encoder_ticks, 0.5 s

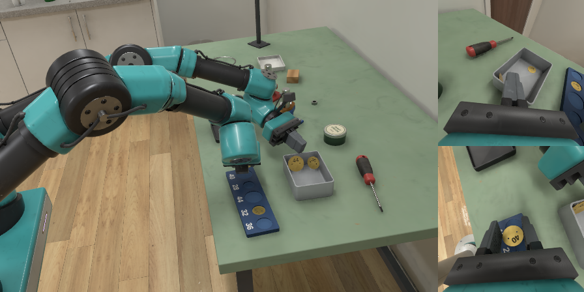R joints -19 57 79 34 31 95, 711 84 67, 18 66 -73, 97 -26 1, 39. L joints 1 68 46 61 52 75, 876 88 71, 42 -84 -33, -89 -45 1, 0. Camera 515 -798 726, 13 82 -56, 97 -21 -9
1831,2697,2942,2433,2401,3126,39,2064,2826,2575,2747,2636,2903,0

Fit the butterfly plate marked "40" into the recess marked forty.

1830,2720,2924,2437,2397,3123,37,2064,2833,2573,2737,2633,2909,0
